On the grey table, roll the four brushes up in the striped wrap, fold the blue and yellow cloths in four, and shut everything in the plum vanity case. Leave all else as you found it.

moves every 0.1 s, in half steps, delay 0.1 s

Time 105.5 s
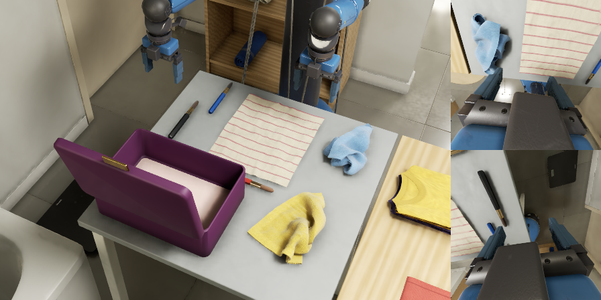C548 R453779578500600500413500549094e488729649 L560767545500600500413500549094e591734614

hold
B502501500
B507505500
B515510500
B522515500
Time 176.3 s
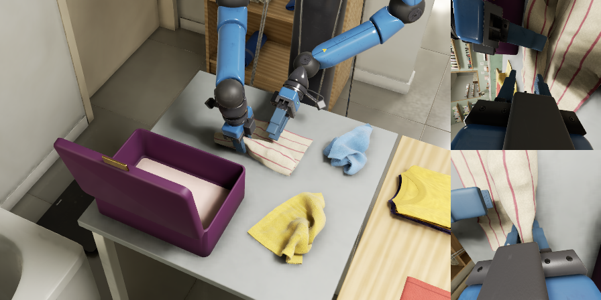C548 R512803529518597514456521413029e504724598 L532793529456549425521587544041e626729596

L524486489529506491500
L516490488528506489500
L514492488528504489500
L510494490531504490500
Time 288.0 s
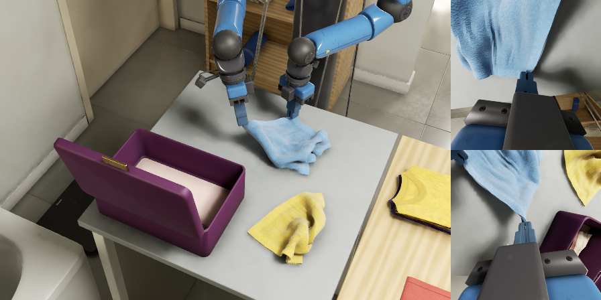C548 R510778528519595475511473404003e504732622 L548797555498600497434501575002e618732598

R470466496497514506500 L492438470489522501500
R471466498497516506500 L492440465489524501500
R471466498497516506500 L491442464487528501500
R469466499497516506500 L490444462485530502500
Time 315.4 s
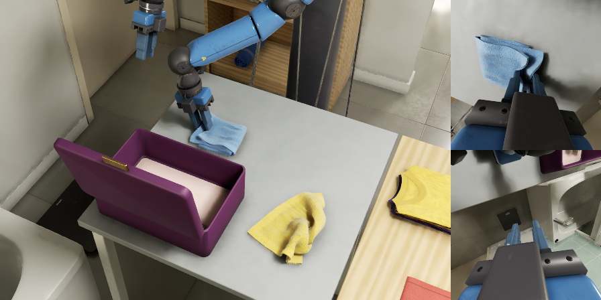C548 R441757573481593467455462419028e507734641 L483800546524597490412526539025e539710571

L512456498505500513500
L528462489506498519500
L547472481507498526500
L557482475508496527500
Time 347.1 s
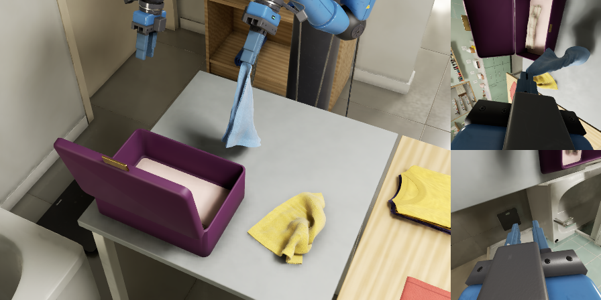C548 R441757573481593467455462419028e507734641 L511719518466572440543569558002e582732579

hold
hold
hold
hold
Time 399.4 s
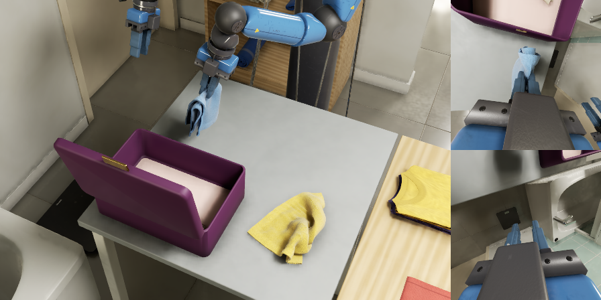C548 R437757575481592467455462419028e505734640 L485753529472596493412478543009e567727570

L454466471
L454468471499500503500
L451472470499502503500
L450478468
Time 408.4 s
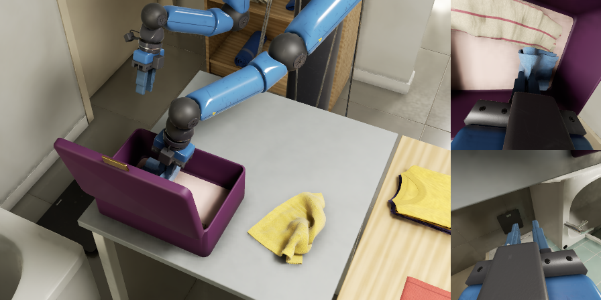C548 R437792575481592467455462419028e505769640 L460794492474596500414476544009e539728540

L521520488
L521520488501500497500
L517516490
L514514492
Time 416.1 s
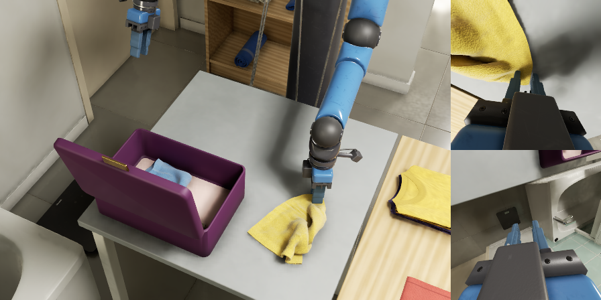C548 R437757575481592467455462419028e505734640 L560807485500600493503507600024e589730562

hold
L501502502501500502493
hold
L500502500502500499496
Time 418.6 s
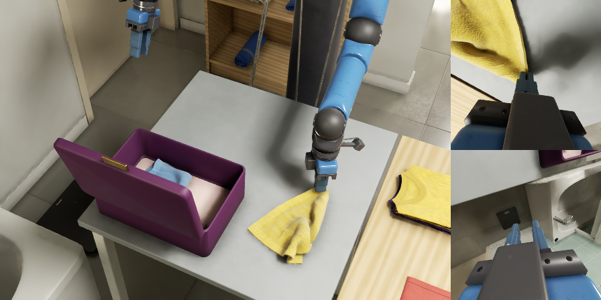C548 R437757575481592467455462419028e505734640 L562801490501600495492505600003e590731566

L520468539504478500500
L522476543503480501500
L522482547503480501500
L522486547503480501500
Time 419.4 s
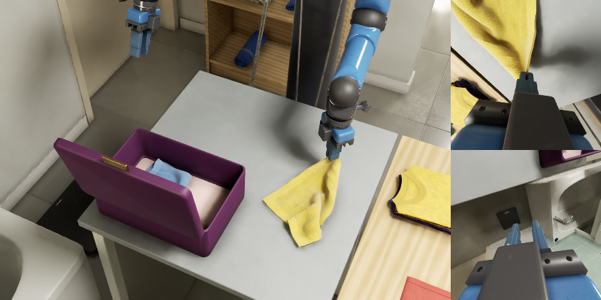C548 R437757575481592467455462419028e505734640 L572792510501600499463501593003e598734584

L509492552500482500500
L502494554501484502500
L495496553501484502500
L488498552501484502500
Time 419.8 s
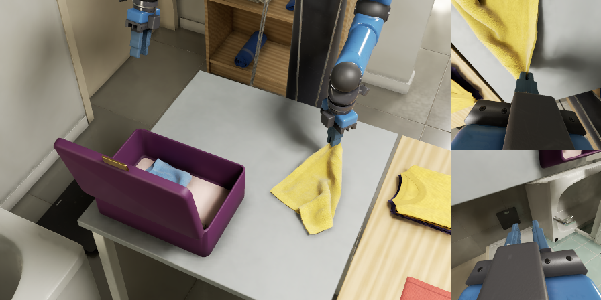C548 R437757575481592467455462419028e505734640 L573790522500600500451501587003e602734595

L483498551501486502500
L477498549500486500500
L474498549500488500500
L471500546501488502500
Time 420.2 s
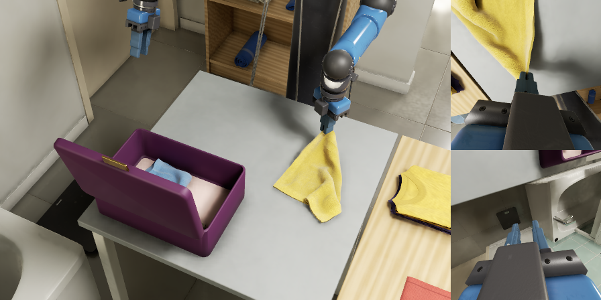C548 R437757575481592467455462419028e505734640 L569790533501600499442501581003e607732602

L470500544501488502500
L470500544500490500500
L470500544502490499500
L470500544503488501500
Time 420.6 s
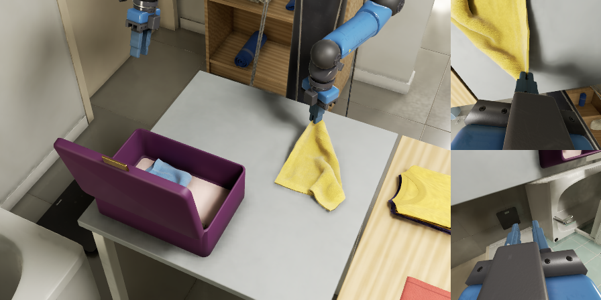C548 R437757575481592467455462419028e505734640 L562790543501600499435501576003e613731604

L472500541501490502500
L476500534501492502500
L483500523500494500500
L490500515500496500500
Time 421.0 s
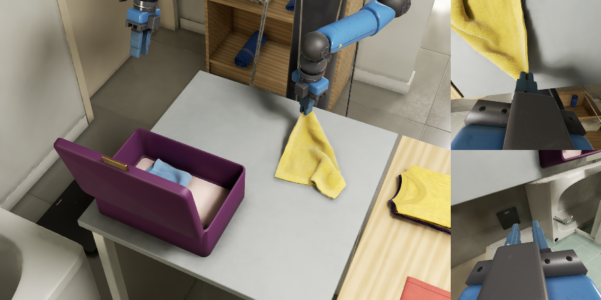C548 R437757575481592467455462419028e505734640 L556790551500600500430500571003e617731603

hold
hold
hold
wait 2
R510502494503496501500
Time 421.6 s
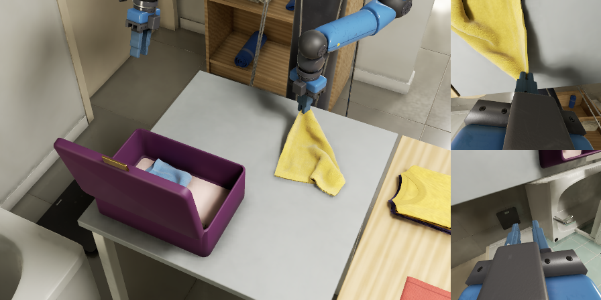C548 R437757575481592467455462419028e505734640 L555790552500600500429500570003e618731602

R523506485503490501500 L500498500501500502500
R542512469504482500500 L500498500502498503500
R561518457507474501500 L501500502502498503500
R569520452508470502500 L500500500502500503500
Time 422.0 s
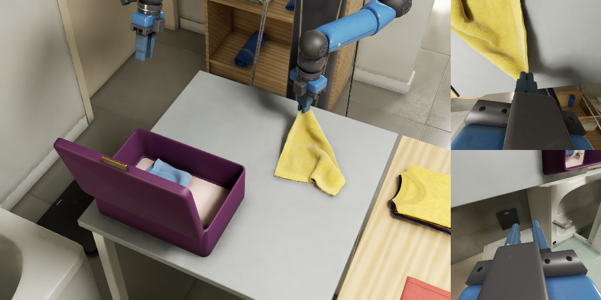C548 R442759571483593468461464415028e506734641 L555790552499600501429499570003e618731603

R569520452508470502500 L500500500503500505500
R571522451509468500500 L500500500503500505500
R569522452509468500500 L500500500503498505500
R569520452508468502500 L500498500503498505500
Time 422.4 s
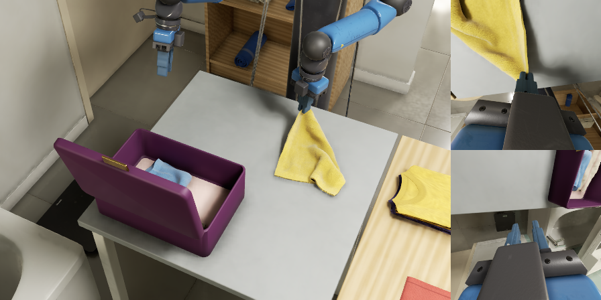C548 R458764561489595471483470406028e505734641 L556790553495600503429495570003e618730604

R569520452508468502500 L500498500503500505500
R569520452509468500500 L500500500502500503500
R569520452509468500500 L500500500502500503500
R568520453507470501500 L500500500503500505500
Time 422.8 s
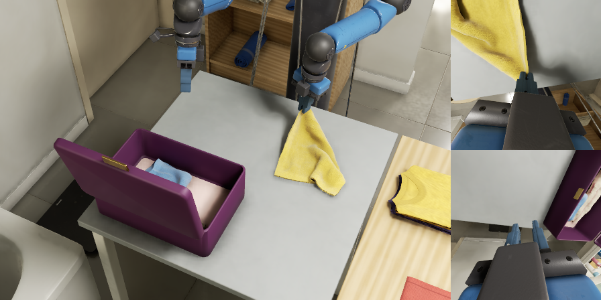C548 R475769549495597477510477403028e503734634 L555790552492600505429491569003e618730605

R568520453507470501500 L500500500503498505500
R568520453507468501500 L500500500503498505500
R566520454507468501500 L500500500503500505500
R564522455505468502500 L500500500503500505500
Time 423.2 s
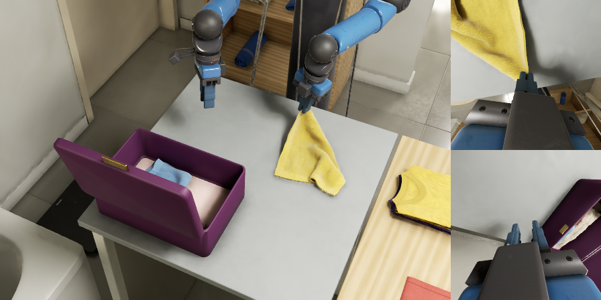C548 R488773539498598481530483406028e503733627 L555790552488599506428487569003e617730606

R565522457505468502500 L500500500503498505500
R563522458505468502500 L501498502505498504500
R561520457504468500500 L501498502505500504500
R558522461504468500500 L500500500503500505500
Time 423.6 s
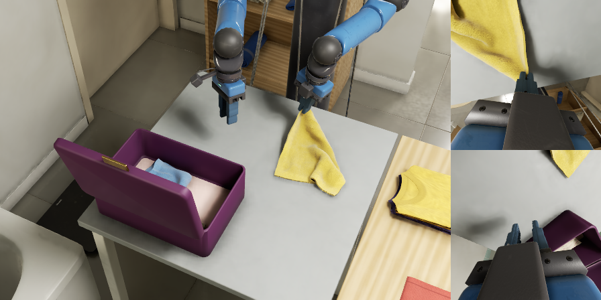C548 R502778530501599486553488416028e504731617 L555790552484598509429482568003e617730608

R556522462504468500500 L500500500503498505500
R555522463503468501500 L500500500503498505500
R553522464501468502500 L500500500503498505500
R549524465503468501500 L500500500503498505500
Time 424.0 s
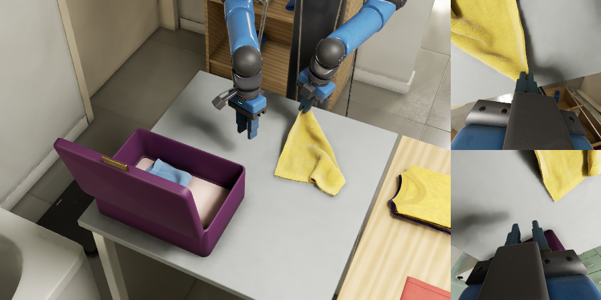C548 R515784521503599490572491431028e508727606 L556790552481597511429478567003e616730609

R548524466503468501500 L500500500503498505500
R549526468500468500500 L500500500503500505500
R549528468500468500500 L500498500506500506500
R548534466503468501500 L500498500505498504500
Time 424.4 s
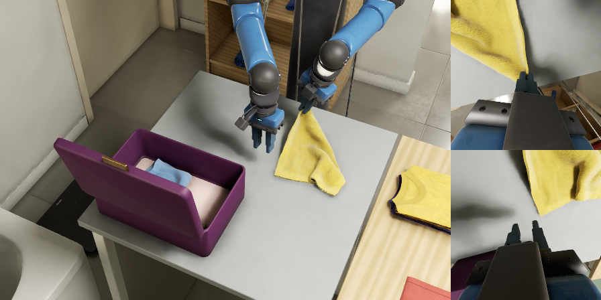C548 R526790513504600493587493451028e512722596 L555790552477596513429474566003e615730610

R544540468503472501500 L500500500503498505500
R530546481500482500500 L500500500
R516550491
R506544499499498498500
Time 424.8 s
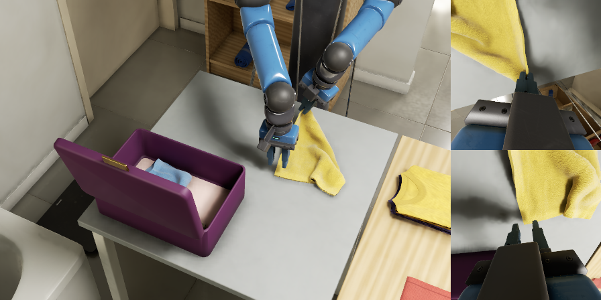C548 R535799507505600496595494469028e517713583 L556790552473595515429470564003e614730611

R502534499
R500524500
R500514500
hold
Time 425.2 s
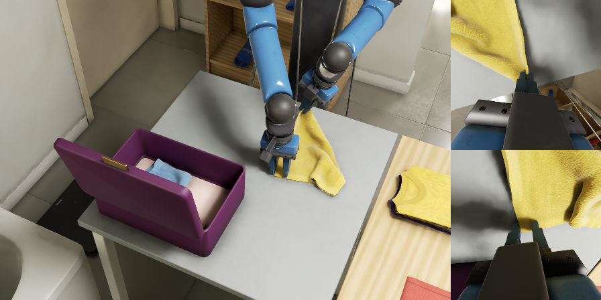C548 R536806506505600495595493470028e519706576 L555790552473595515430470564003e614730611

hold
L500500500
hold
R499504503501500502493
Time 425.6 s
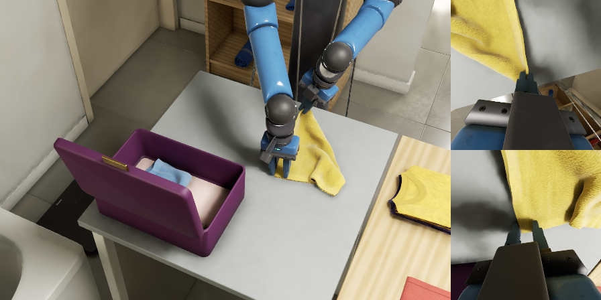C548 R536807506505600495595493470028e519705575 L555790552473595515430470564003e614730611

hold
R499506503500500500500
R499506503500500500504
R499504503500500500493
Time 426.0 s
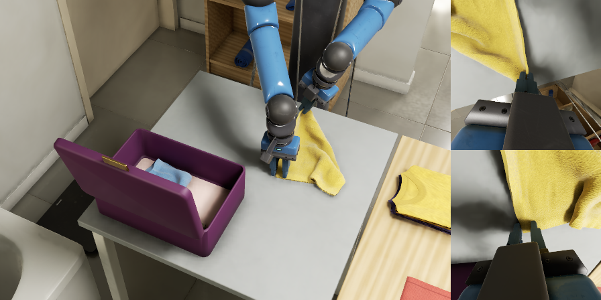C548 R536807506505600495595494470022e519704574 L556790552473595515430470564003e614730611

hold
hold
R499504503500500500504
R497506504500500500494
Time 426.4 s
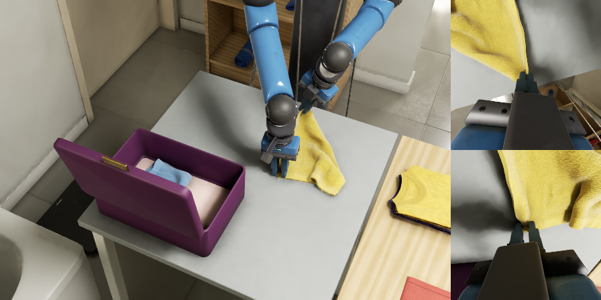C548 R536807506505600495595494471016e519704574 L556790552473595515430470564003e614730611

hold
R497504504500502500494
R498506505501502502496
R498506505501500502500
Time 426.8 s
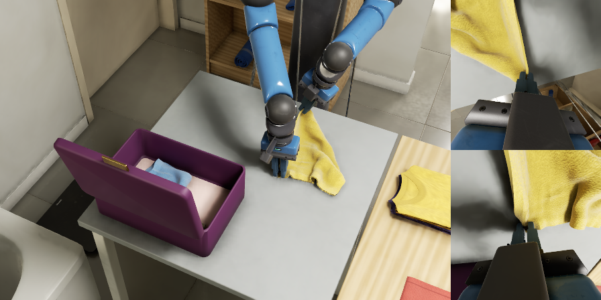C548 R536807506505600495595493470011e519705575 L556790552473595515430470564003e614730611

hold
hold
R497506506501500502497
hold
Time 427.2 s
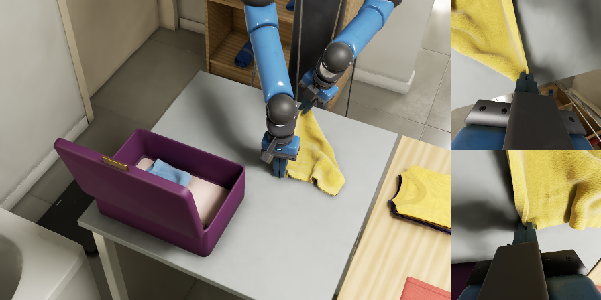C548 R537807506505600495595494470004e519705575 L556790552473595515430470564003e614730611

hold
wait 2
R496506505502500499504
hold
hold
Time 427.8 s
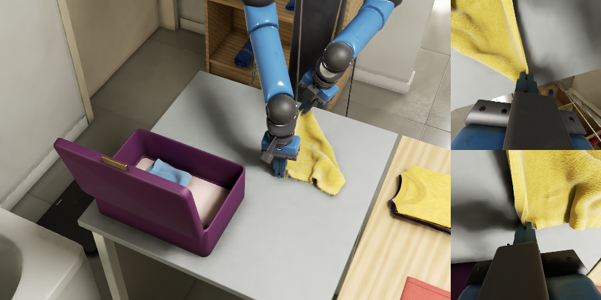C548 R537807506505600495595493471004e519704574 L556790552473595515430470564003e614730611

hold
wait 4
R497502506501502502500 L500498500
R495496507501504502500 L500496500
R492484507500508500500 L501492497499500498500
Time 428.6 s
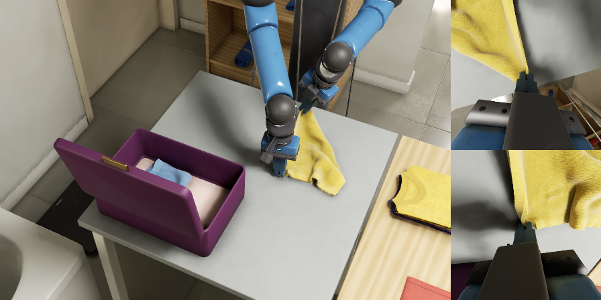C548 R536807506505600495595493470004e519705575 L556790552473595515430470564003e614730611

R491470508500512500500 L501490497496502497500
R490464510500512500500 L502488499496502497500
R490464510500512500500 L502488499496502497500
R491464508500512500500 L501488497496502497500
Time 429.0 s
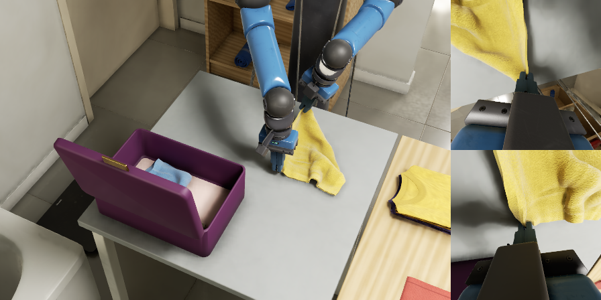C548 R535801508505600495593493463004e517714584 L556788552475596514430472566003e614730611

R492466507500512500500 L503488496497502499500
R492472507500510500500 L503490496497502499500
R493480504500508500500 L501494497
R497490502 L500496500
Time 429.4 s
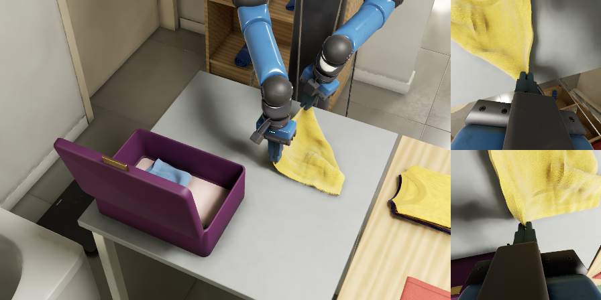C548 R533794509505600494589493456004e515718590 L556785551476596512431475567003e615729611

hold
hold
hold
R495492503498506501500 L498496497497504499500
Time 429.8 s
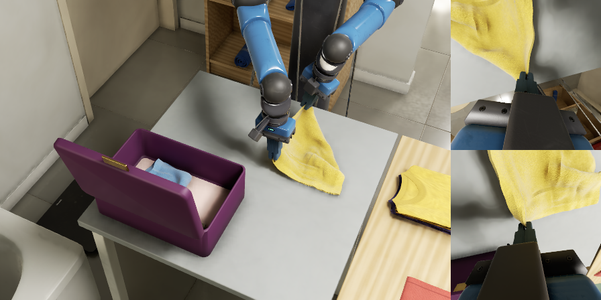C548 R532792509504600494588493454004e515719590 L556785551476597511431475567003e615729611

R485484506498512501500 L496488493495508498500
R472472511496520500500 L492478486491512500500
R459462514493528499500 L491470480487516501500
R456456515491532500500 L492466477484518500500
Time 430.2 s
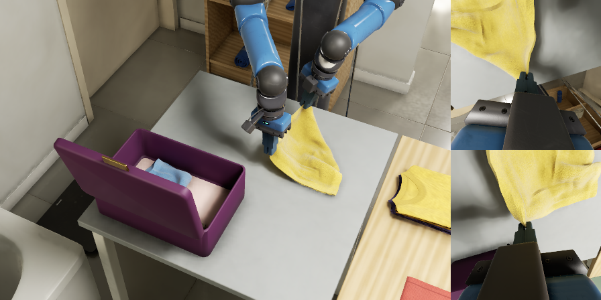C548 R528788511503599490583492444004e513721594 L555781549477597508435479573003e615730609

R454454516492532502500 L492464477484520500500
R454454516492532502500 L491466475484520500500
R456454515492534502500 L490466474482520501500
R455454514492534502500 L488464475481522499500
